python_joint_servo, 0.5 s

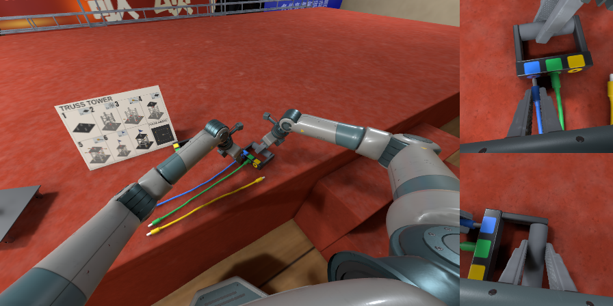R joints 56 58 -68 97 -114 60 13, 676 -364 20, 38 18 -90, 43 -90 0, 33. L joints 55 -6 -62 73 -135 79 0, 642 -225 25, 19 -39 -90, -90 -43 0, 14. Torso joints 677. Base. Camera 132 -27 643, 66 -21 -72, -30 -95 0
right.servo_j([0.977, 1.007, -1.195, 1.696, -1.994, 1.042, 0.228])
right.gripper.move(0.033)
left.servo_j([0.951, -0.108, -1.082, 1.272, -2.351, 1.372, -0.006])
left.gripper.move(0.014)
torso.move(0.677)
base.move(0.000, 0.000, 0.000)

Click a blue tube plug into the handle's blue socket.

right.servo_j([0.974, 0.994, -1.193, 1.699, -1.946, 1.038, 0.182])
right.gripper.move(0.023)
left.servo_j([0.973, -0.169, -1.078, 1.179, -2.355, 1.305, -0.028])
left.gripper.move(0.000)
